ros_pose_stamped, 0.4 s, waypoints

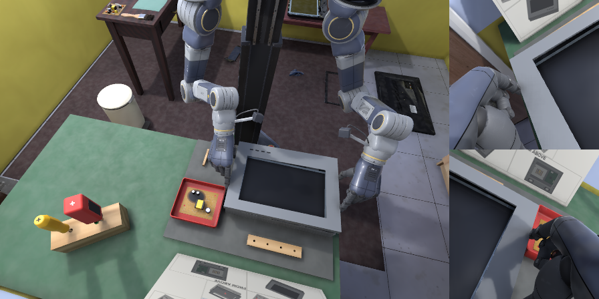R 434 -84 907, 7 21 -98, 98 -19 3, 70, tips 10 -9 123, 15 107 123, 6 44 75, -10 40 66, -21 39 60. L 494 257 921, 2 -12 -99, -99 15 -4, 65, tips 14 9 122, 16 -98 126, 6 -44 75, -10 -40 66, -22 -39 59. Base. Camera 760 -86 1576, -52 -3 -86, -8 100 1
right_pose: {position: {x: 0.4338, y: -0.0843, z: 0.9067}, orientation: {x: -0.766, y: -0.634, z: -0.095, w: 0.057}}
right_gripper: {position: 0.0696}
right_thumb: {thumb_x: 0.0098, thumb_y: -0.0091, thumb_z: 0.1226}
right_index: {index_x: 0.0152, index_y: 0.1072, index_z: 0.1230}
right_middle: {middle_x: 0.0059, middle_y: 0.0437, middle_z: 0.0746}
right_ring: {ring_x: -0.0097, ring_y: 0.0400, ring_z: 0.0661}
right_little: {little_x: -0.0214, little_y: 0.0386, little_z: 0.0598}
left_pose: {position: {x: 0.4937, y: 0.2569, z: 0.9213}, orientation: {x: 0.648, y: -0.759, z: 0.053, w: 0.033}}
left_gripper: {position: 0.0648}
left_thumb: {thumb_x: 0.0145, thumb_y: 0.0090, thumb_z: 0.1220}
left_index: {index_x: 0.0155, index_y: -0.0978, index_z: 0.1260}
left_middle: {middle_x: 0.0062, middle_y: -0.0436, middle_z: 0.0745}
left_ring: {ring_x: -0.0096, ring_y: -0.0405, ring_z: 0.0657}
left_little: {little_x: -0.0216, little_y: -0.0390, little_z: 0.0593}
base: {forward: 0.0000, left: 0.0000, turn_left: 0.000}

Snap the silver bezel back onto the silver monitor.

right_pose: {position: {x: 0.4393, y: -0.0762, z: 0.9069}, orientation: {x: -0.763, y: -0.638, z: -0.088, w: 0.053}}
right_gripper: {position: 0.0693}
right_thumb: {thumb_x: 0.0183, thumb_y: -0.0092, thumb_z: 0.1228}
right_index: {index_x: 0.0197, index_y: 0.1123, index_z: 0.1205}
right_middle: {middle_x: 0.0058, middle_y: 0.0437, middle_z: 0.0745}
right_ring: {ring_x: -0.0097, ring_y: 0.0400, ring_z: 0.0663}
right_little: {little_x: -0.0212, little_y: 0.0386, little_z: 0.0598}
left_pose: {position: {x: 0.4972, y: 0.2534, z: 0.9144}, orientation: {x: 0.642, y: -0.764, z: 0.053, w: 0.039}}
left_gripper: {position: 0.0619}
left_thumb: {thumb_x: 0.0184, thumb_y: 0.0082, thumb_z: 0.1223}
left_index: {index_x: 0.0205, index_y: -0.0936, index_z: 0.1273}
left_middle: {middle_x: 0.0055, middle_y: -0.0436, middle_z: 0.0741}
left_ring: {ring_x: -0.0097, ring_y: -0.0407, ring_z: 0.0650}
left_little: {little_x: -0.0208, little_y: -0.0393, little_z: 0.0597}
base: {forward: 0.0001, left: -0.0002, turn_left: 0.000}
